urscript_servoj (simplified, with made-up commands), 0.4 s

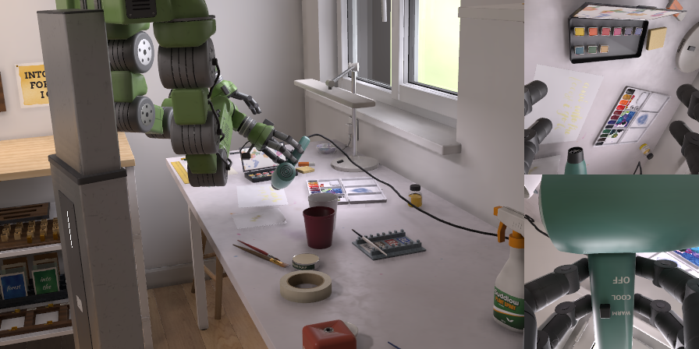R joints -55 11 23 80 69 136 74, 501 34 154, 63 -54 -56, 27 82 -50, 29, tips 18 -22 146, 18 23 146, -18 23 146, -18 -22 146. L joints 37 -4 62 70 149 151 -89, 517 381 208, 43 -27 -86, 89 -3 45, 109, tips 19 63 147, 18 -62 147, -18 -63 146, -18 63 147. Torso joints 652. Base. Camera -527 -1574 649, 48 84 -27, 86 -51 -5
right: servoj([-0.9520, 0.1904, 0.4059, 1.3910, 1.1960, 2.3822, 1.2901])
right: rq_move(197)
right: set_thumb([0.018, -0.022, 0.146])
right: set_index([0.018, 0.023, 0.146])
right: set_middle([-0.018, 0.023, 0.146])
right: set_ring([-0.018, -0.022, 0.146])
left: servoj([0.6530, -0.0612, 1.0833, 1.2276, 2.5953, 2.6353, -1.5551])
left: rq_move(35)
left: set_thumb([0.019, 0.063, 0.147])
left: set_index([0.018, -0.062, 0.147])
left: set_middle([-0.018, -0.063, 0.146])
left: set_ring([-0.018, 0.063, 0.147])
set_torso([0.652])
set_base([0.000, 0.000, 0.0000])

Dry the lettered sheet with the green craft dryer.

right: servoj([-0.9473, 0.1227, 0.4339, 1.4549, 1.1796, 2.3982, 1.2528])
right: rq_move(226)
right: set_thumb([0.018, 0.010, 0.130])
right: set_index([0.019, -0.024, 0.117])
right: set_middle([-0.017, -0.024, 0.116])
right: set_ring([-0.017, 0.023, 0.118])
left: set_thumb([0.019, 0.063, 0.146])
left: set_index([0.018, -0.063, 0.147])
set_base([0.000, 0.000, 0.0003])
